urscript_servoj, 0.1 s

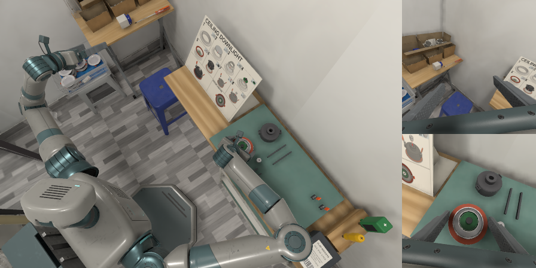R joints 95 40 -99 124 -122 79 85, 629 -150 69, 53 3 -84, 6 -100 1, 103. L joints -2 70 55 137 66 -99 -119, 457 575 313, 83 24 -51, 45 -82 35, 128. Torso joints 644. Base. Camera 312 -281 1141, 20 27 -94, 69 -72 -6
servoj([1.6667, 0.6896, -1.7244, 2.1595, -2.1309, 1.3846, 1.4899]) # right
rq_move(50) # right
servoj([-0.0264, 1.2291, 0.9516, 2.3897, 1.1503, -1.7310, -2.0780]) # left
rq_move(0) # left
set_torso([0.644])
set_base([0.000, 0.000, 0.0000])

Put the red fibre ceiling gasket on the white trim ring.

servoj([1.6605, 0.6885, -1.7263, 2.1587, -2.1383, 1.3831, 1.4923]) # right
rq_move(57) # right
set_base([0.000, 0.000, 0.0003])
